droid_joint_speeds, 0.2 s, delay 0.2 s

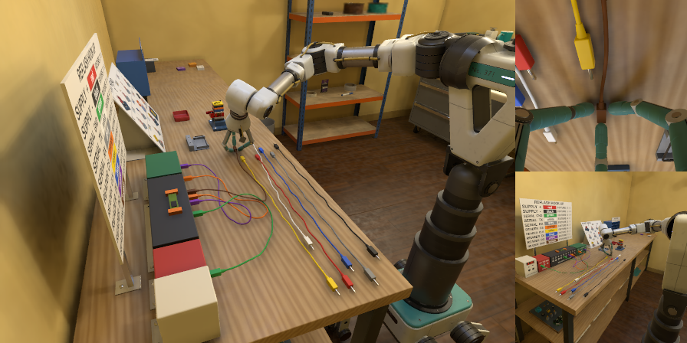R joints 77 62 -89 100 58 -100 75, 561 -531 17, -5 -50 -86, 82 -52 25, 20, tips 0 -16 200, 14 8 199, -14 8 200. Torso joints 317. Base. Camera 836 505 567, -28 -80 -53, -94 33 0

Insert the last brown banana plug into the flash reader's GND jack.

[0.00, 0.00, 0.00, 0.00, 0.00, 0.00, 0.00, 0.90, 0.000, 0.011, -0.002, -0.011, -0.004, -0.001, 0.014, -0.006, -0.001, 0.000, 0.000, 0.000, 0.00]
